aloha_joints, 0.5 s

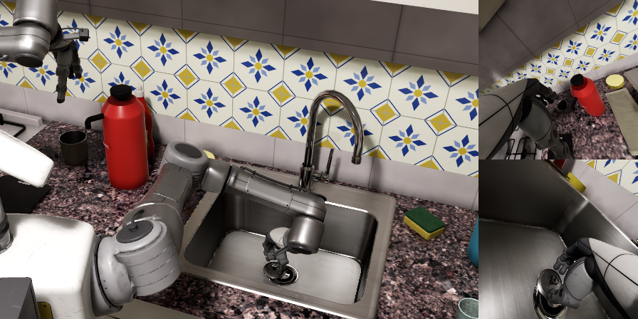R joints 80 17 126 94 -43 -93 -125, 507 -528 30, 8 -1 -100, 95 32 7, 39, tips 14 23 134, 25 80 136, 6 78 135, -11 79 131. L joints 118 44 -69 110 89 -95 92, 559 -30 538, 0 0 -100, -100 0 0, 104, tips 9 10 133, 25 -112 135, 7 -113 135, -11 -113 131. Torso joints 636. Camera -651 -340 1143, 83 -6 -55, -5 -100 3
[2.065, 0.775, -1.199, 1.928, 1.558, -1.662, 1.608, 1.00, 0.009, 0.010, 0.133, 0.025, -0.112, 0.135, 0.007, -0.113, 0.135, -0.011, -0.113, 0.131, 1.404, 0.299, 2.201, 1.648, -0.744, -1.623, -2.173, 0.38, 0.014, 0.023, 0.134, 0.025, 0.080, 0.136, 0.006, 0.078, 0.135, -0.011, 0.079, 0.131, 0.636]

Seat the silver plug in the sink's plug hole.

[2.065, 0.775, -1.199, 1.928, 1.558, -1.661, 1.608, 1.00, 0.009, 0.010, 0.133, 0.025, -0.112, 0.135, 0.007, -0.113, 0.135, -0.011, -0.113, 0.131, 1.404, 0.297, 2.202, 1.655, -0.743, -1.627, -2.177, 0.26, 0.015, 0.027, 0.134, 0.025, 0.071, 0.136, 0.006, 0.069, 0.135, -0.011, 0.070, 0.131, 0.636]
